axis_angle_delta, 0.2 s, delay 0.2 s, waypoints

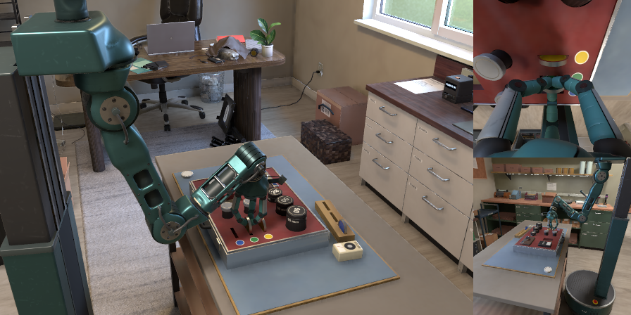R 402 147 96, -6 -1 -100, -32 -95 3, 3, tips 0 -7 149, 6 4 150, -13 7 150. Base. Camera 220 -1000 885, 11 89 -45, 99 -13 -1

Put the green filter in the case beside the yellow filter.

position: 0.0 0.0 -0.8; gripper: 0.0; thumb: 0.0 1.0 -0.6; index: -1.4 -0.8 -1.0; middle: 2.0 -1.1 -1.2
base: 0.0 0.0 0.1
